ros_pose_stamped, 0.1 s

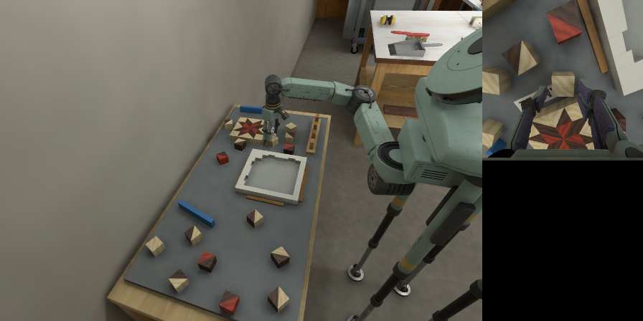R 687 -261 919, 0 0 -100, 44 90 0, 54. Base. Camera 473 688 1647, 28 -68 -68, -95 -32 -7
pose: {position: {x: 0.6867, y: -0.2614, z: 0.9194}, orientation: {x: 0.227, y: 0.974, z: 0.001, w: 0.001}}
gripper: {position: 0.0539}
base: {forward: 0.0000, left: 0.0000, turn_left: 0.000}

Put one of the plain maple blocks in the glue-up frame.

pose: {position: {x: 0.6878, y: -0.2604, z: 0.9034}, orientation: {x: 0.229, y: 0.974, z: 0.002, w: 0.003}}
gripper: {position: 0.0499}
